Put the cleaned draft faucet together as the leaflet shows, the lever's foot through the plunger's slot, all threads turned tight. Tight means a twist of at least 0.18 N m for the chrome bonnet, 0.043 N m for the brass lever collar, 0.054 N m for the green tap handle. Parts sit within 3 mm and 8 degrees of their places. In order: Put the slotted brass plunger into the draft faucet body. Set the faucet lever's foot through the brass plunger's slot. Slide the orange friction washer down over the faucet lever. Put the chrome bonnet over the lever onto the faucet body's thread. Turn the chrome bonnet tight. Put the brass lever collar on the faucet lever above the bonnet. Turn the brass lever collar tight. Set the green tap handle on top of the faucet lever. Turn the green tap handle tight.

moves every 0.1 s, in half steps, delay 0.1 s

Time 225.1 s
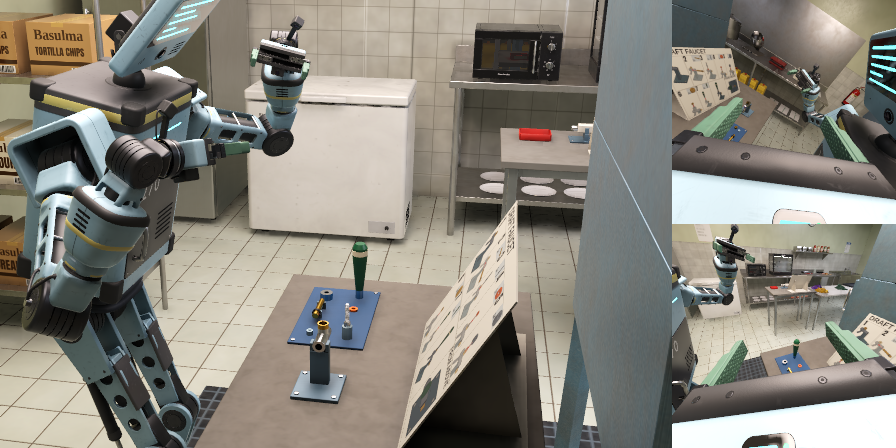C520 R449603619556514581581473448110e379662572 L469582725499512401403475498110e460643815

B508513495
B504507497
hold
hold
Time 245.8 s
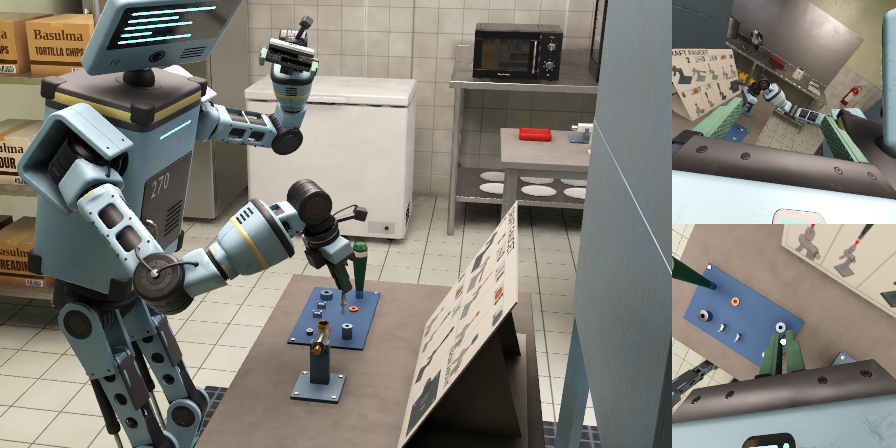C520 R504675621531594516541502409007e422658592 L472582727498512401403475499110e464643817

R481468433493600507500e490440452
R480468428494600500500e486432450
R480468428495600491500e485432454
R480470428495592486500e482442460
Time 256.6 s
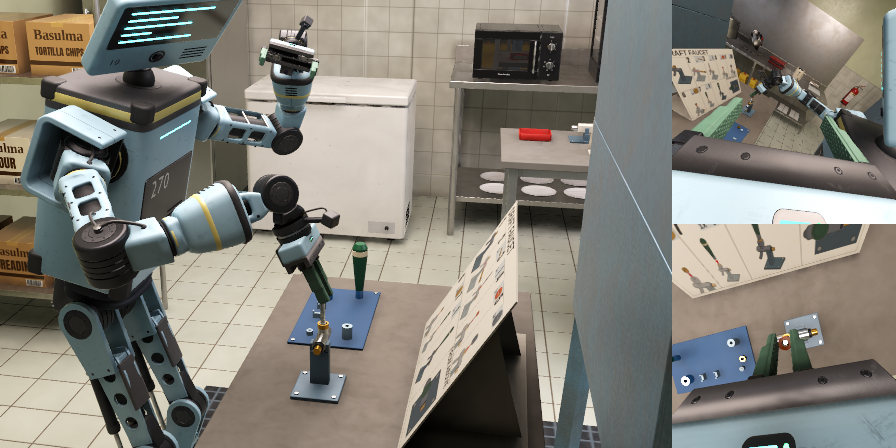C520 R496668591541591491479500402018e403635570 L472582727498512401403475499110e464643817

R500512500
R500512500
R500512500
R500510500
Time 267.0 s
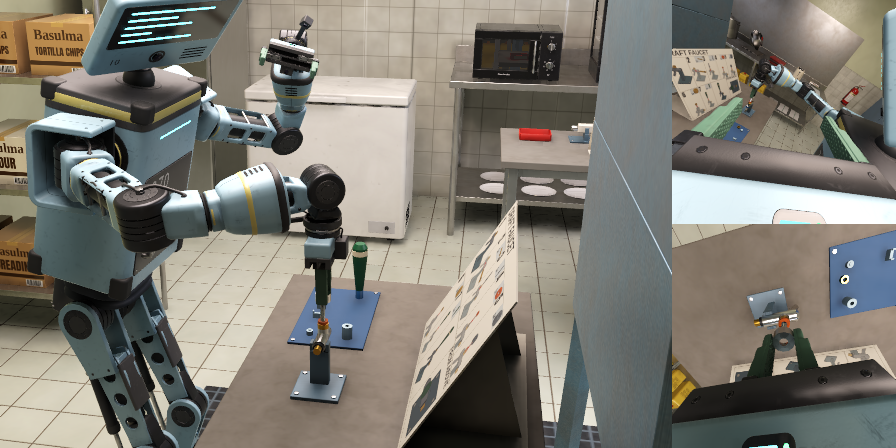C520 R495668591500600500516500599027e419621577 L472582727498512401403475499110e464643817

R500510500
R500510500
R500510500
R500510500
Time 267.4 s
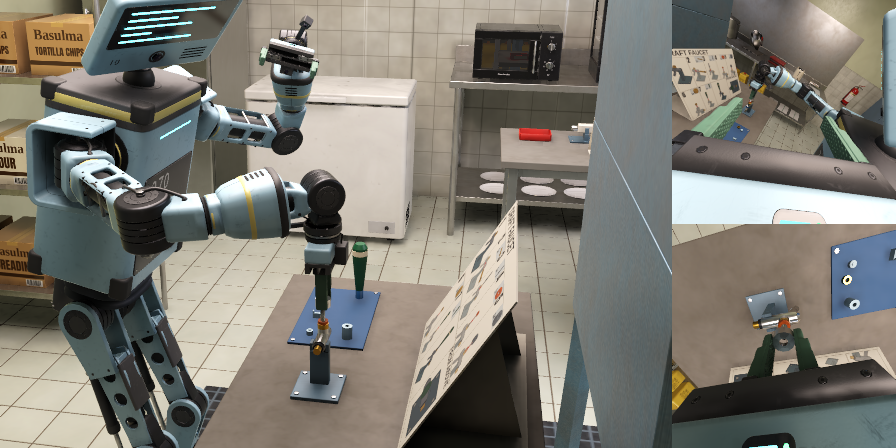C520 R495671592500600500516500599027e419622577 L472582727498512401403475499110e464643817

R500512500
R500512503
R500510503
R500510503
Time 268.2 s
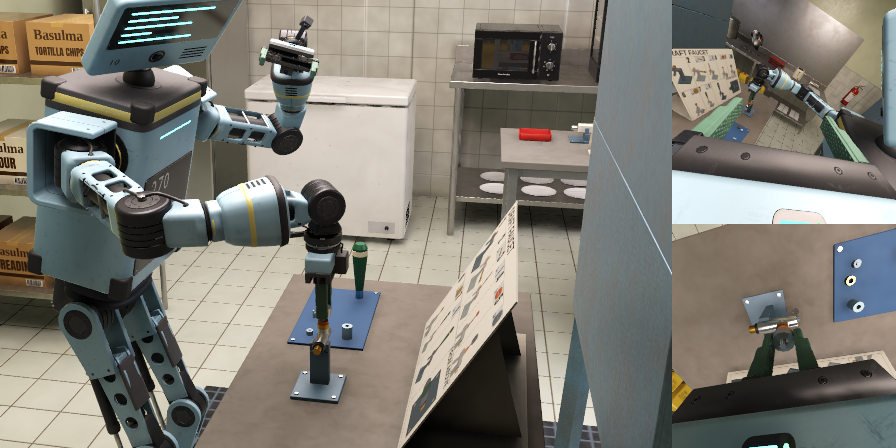C520 R495676592500600500516500599027e419624577 L472582727498512401403475499110e464643817

R499512499
R499510499
R500510500
R500512500
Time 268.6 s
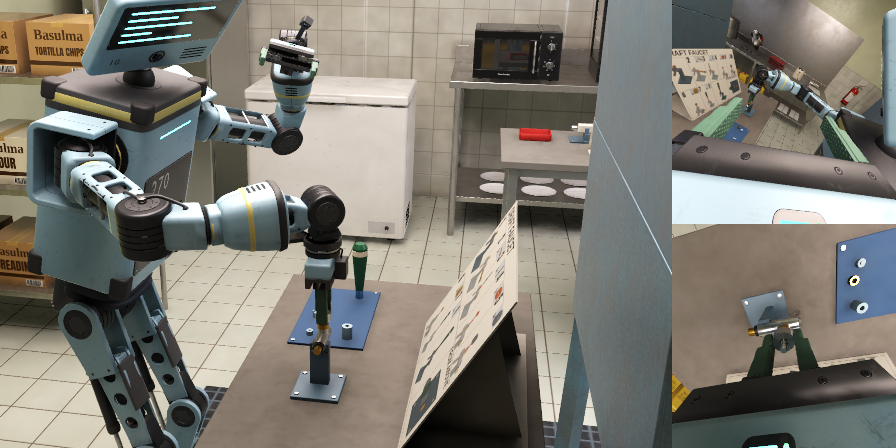C520 R495678592500600500516500599027e419625577 L472582727498512401403475499110e464643817

R500512500
R500510500
R500506500
hold
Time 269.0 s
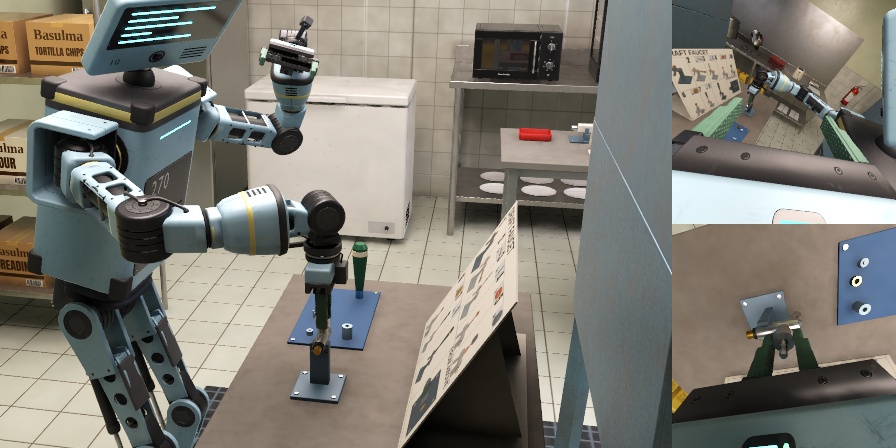C520 R495680592500600500516500599027e419626577 L472582727498512401403475499110e464643817

hold
R500506500500548500500
R500506500500594500500
R500506500500612500500
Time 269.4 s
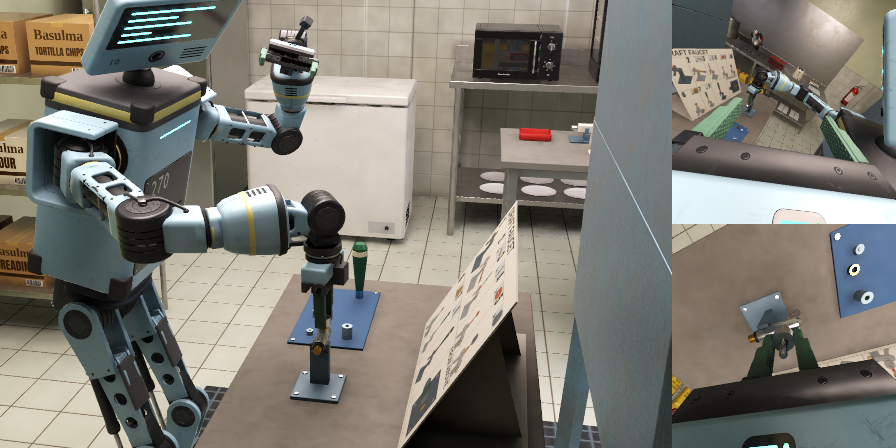C520 R494680592500600499549501587027e419627577 L472582727498512401403475499110e464643817

R500506500500614500500
R500506500500616500500
R500506500500614500500
R500506500500614500500
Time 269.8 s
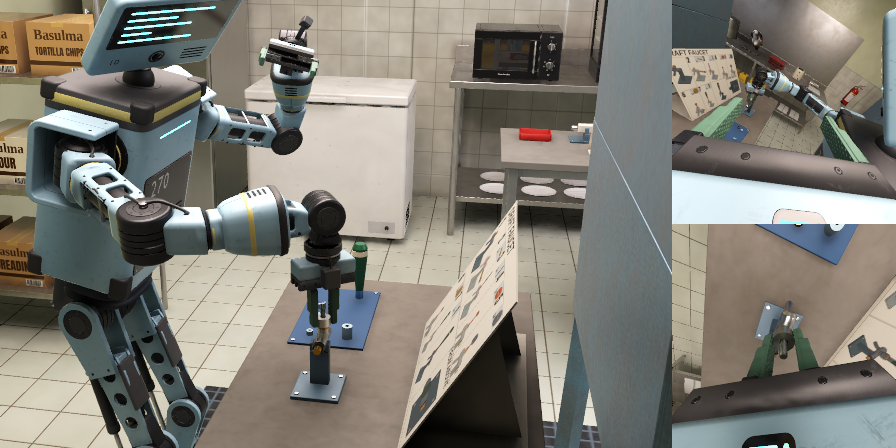C520 R494680591499600499598501521027e419628578 L472582727498512401403475499110e464643817

R501506501500614500500e501500501
R501506501500614500500
R501506501500614500500
R501506501500616500500
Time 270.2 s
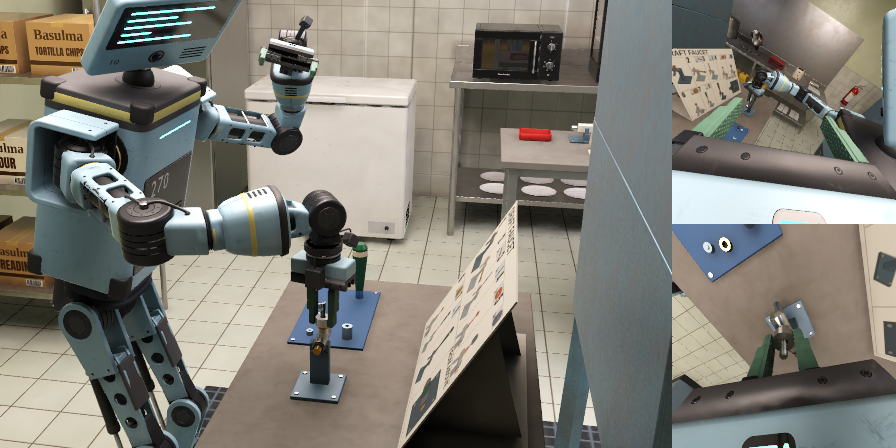C520 R494680592498600499573501432027e420628578 L472582727498512401403475499110e464643817

R501506501500616500500
R503506500500616500500
R503506500499614499500
R503506500499614499500
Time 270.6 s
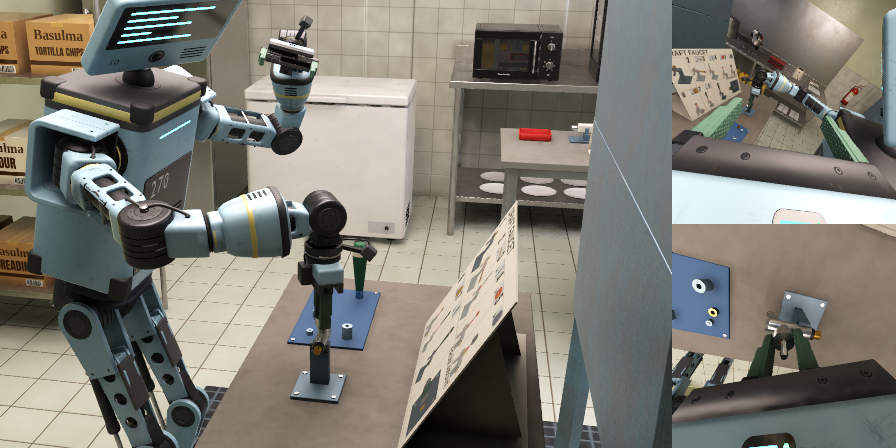C520 R494680592498600500507500400027e420629578 L472582727498512401403475499110e464643817

R503506500500616500500
R503506500499616499500
R503506500499614499500
R504506499500614500500
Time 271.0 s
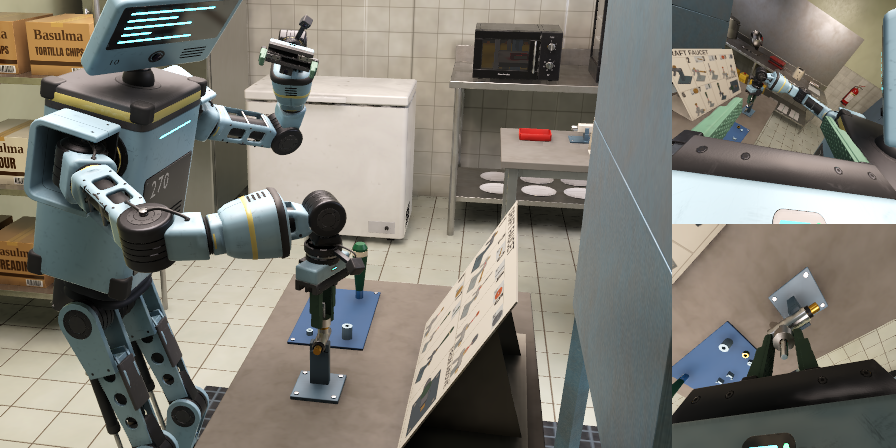C520 R494680592498600501429499429027e420631578 L472582727498512401403475499110e464643817

R504506499500616500500
R504506499499616499500
R503506497500616500500e499502499
R503506497500614500500
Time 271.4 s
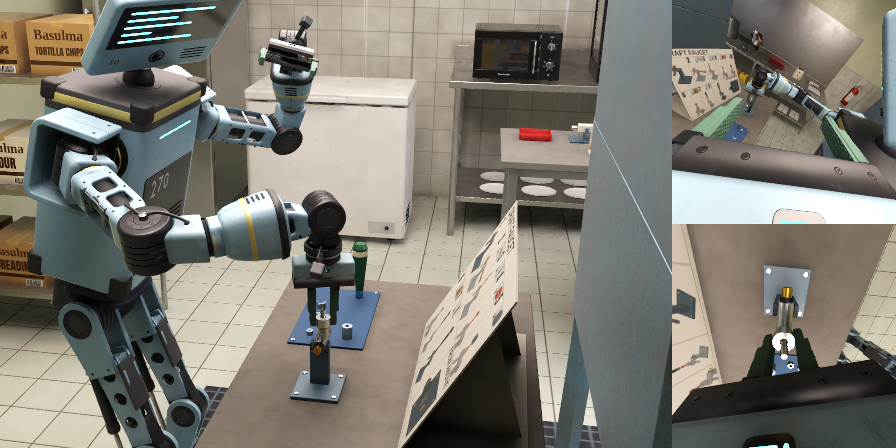C520 R494680592499600501400499508027e419632579 L472582727498512401403475499110e464643817

R503506497499614499500
R503506497500614500500
R501506499500606500500
R501506499500568500500
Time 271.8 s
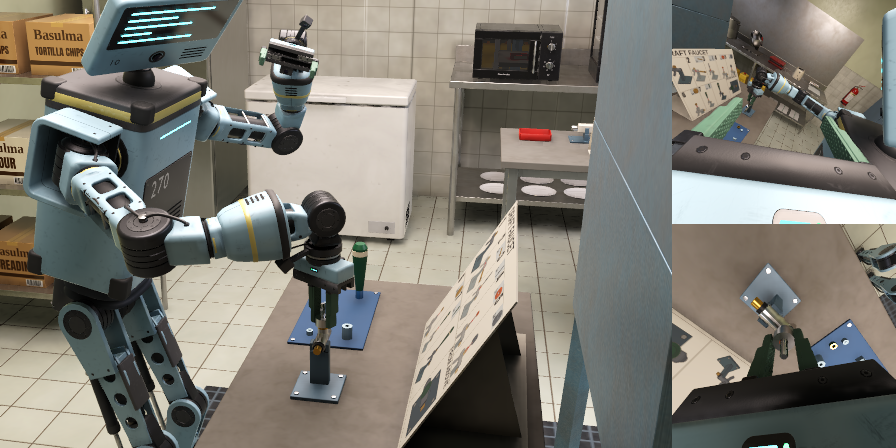C520 R494680592500600501439499579027e419633579 L472582727498512401403475499110e464643817

hold
hold
R501506499500502500500
hold
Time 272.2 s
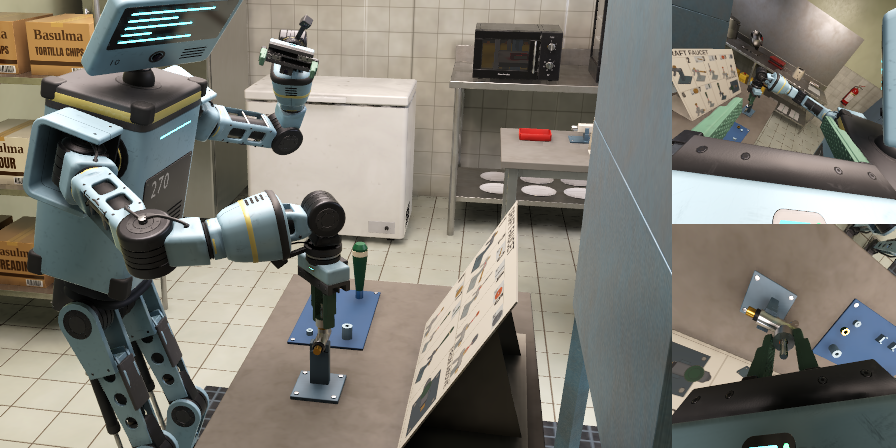C520 R494680592500600501448499585027e419634579 L472582727498512401403475499110e464643817

hold
R501500499
hold
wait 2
R500500500
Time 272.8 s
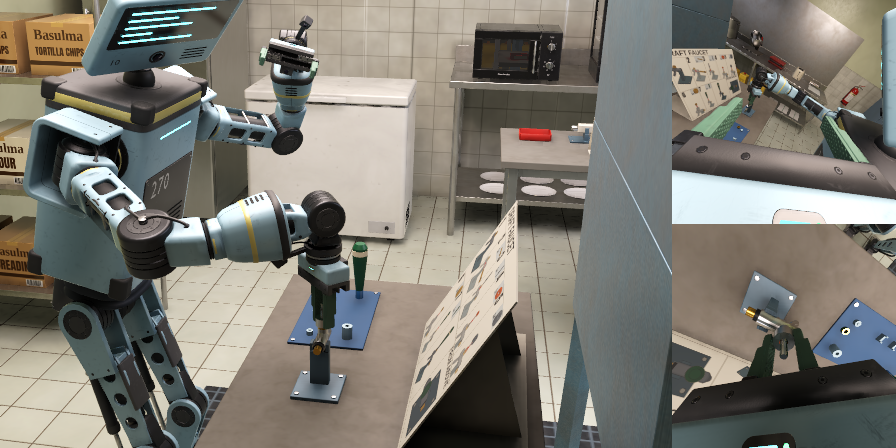C520 R494680592500600501448499585027e419634579 L472582727498512401403475499110e464643817

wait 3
R500500500500500500510
hold
hold
R500502500500470500500
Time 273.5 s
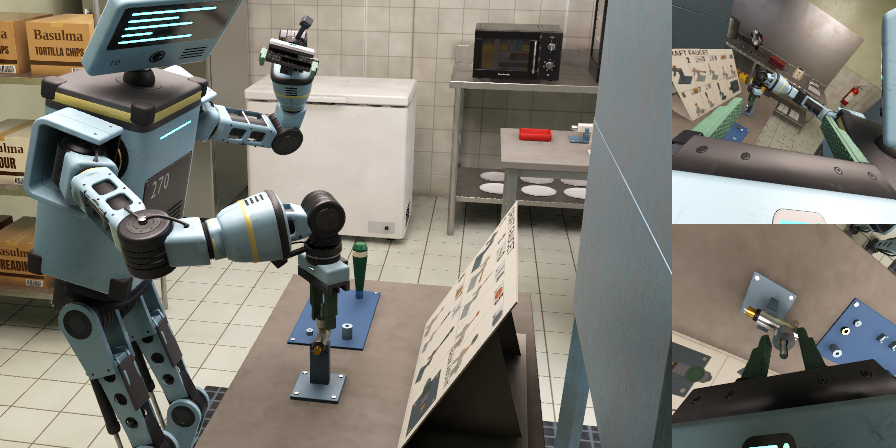C520 R494680592500600501448499585037e419634579 L472582727498512401403475499110e464643817

R500506500500422500500
R501506499500392500500
R501502499500384500500
R500500500499382499500
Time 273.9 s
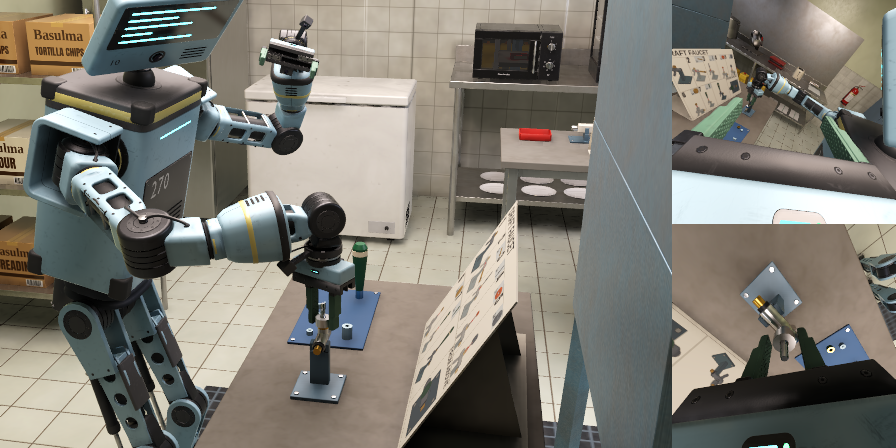C520 R495681592499600501409499541037e420633579 L472582727498512401403475499110e464643817

R500500500499382499500
R499500499499382501500
R499500499499384501500
R500502500500384500500
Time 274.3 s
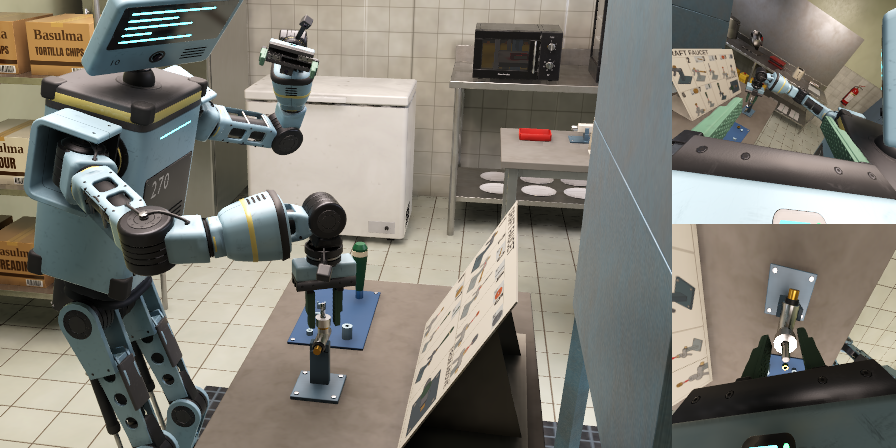C520 R494681592498600500416499445037e420631578 L472582727498512401403475499110e464643817

R500500500500382500500
R500500500500384500500
R500500500500382500500
R500500500500382500500
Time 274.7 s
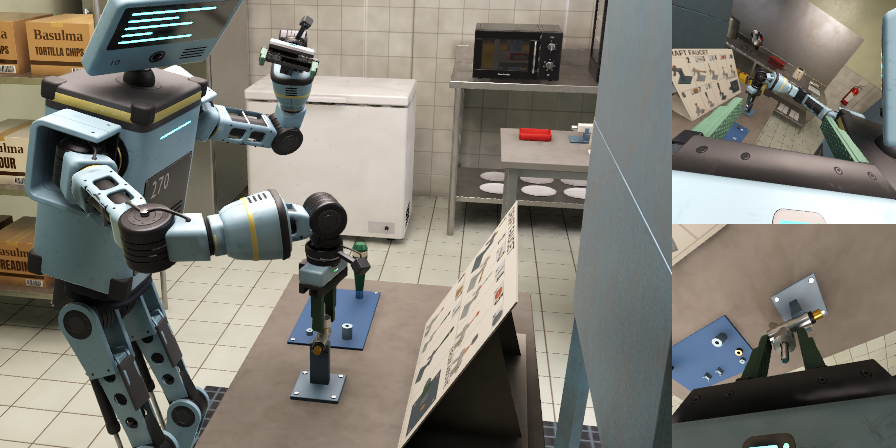C520 R494681592498600500478499402037e420630578 L472582727498512401403475499110e464643817

R500500500500382500500
R500500500500384500500
R500500500500384500500
R500500500500382500500
